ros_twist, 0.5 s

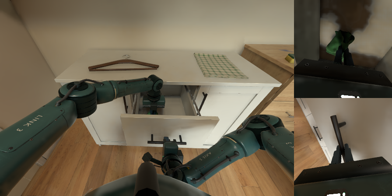R 371 -86 671, 86 -4 -50, 50 -2 86, 12. L 542 -34 658, 0 0 -100, -2 -100 0, 8. Base. Head 0 41. Camera 113 0 1155, 75 0 -66, 0 -100 0

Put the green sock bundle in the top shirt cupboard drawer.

right_twist: {linear: {x: 0.000, y: 0.000, z: 0.000}, angular: {x: 0.00, y: 0.00, z: 0.00}}
right_gripper: {position: 0.000}
left_twist: {linear: {x: -0.001, y: -0.097, z: -0.057}, angular: {x: 0.00, y: 0.00, z: 0.00}}
left_gripper: {position: 0.004}
cmd_vel: {linear: {x: 0.000, y: 0.000}, angular: {z: 0.000}}
head: {pan: 0.00, tilt: 0.00}
